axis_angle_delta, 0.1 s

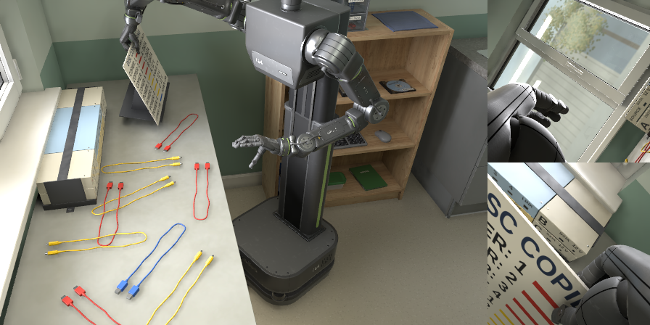R 343 -543 1071, -32 19 -93, 81 -46 -38, 0, tips 14 33 104, 17 43 105, 4 41 105, -10 40 101, -22 40 91. L 338 104 935, 82 -28 -50, -37 40 -84, 81, tips 13 10 103, 18 -89 104, 3 -90 105, -11 -90 102, -24 -88 86. Base. Camera 1074 956 1783, -52 -60 -62, -76 65 1

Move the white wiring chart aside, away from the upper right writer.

right position: -2.1 0.1 0.7; rotation: -0.06 0.09 -0.99 4.7; gripper: 0.1; thumb: 0.5 3.9 -2.8; index: -0.2 -2.6 -1.6; middle: 0.1 -1.2 -0.7; ring: 0.0 -0.3 -0.1; little: 0.0 0.0 0.0
left position: 0.0 0.0 0.0; rotation: -0.95 -0.31 0.05 0.1
base: 0.0 0.0 0.0
